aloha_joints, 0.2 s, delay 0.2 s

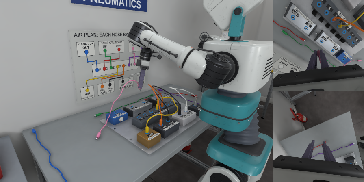R joints 100 79 -85 102 -85 104 -33, 401 -439 171, 0 0 -100, -85 53 0, 36. L joints 112 11 -114 76 -72 80 -73, 538 71 142, 11 11 -99, -74 67 0, 12. Torso joints 373. Base. Camera -167 799 462, 67 -66 -33, -70 -71 1
[1.961, 0.191, -1.984, 1.330, -1.262, 1.404, -1.274, 0.10, 1.750, 1.374, -1.492, 1.787, -1.476, 1.812, -0.582, 0.28, 0.373, 0.000, 0.000, 0.000]

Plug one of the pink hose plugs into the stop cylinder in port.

[1.983, 0.059, -1.990, 1.441, -1.392, 1.345, -1.274, 0.00, 1.750, 1.374, -1.492, 1.787, -1.476, 1.812, -0.583, 0.28, 0.373, 0.000, 0.000, 0.000]
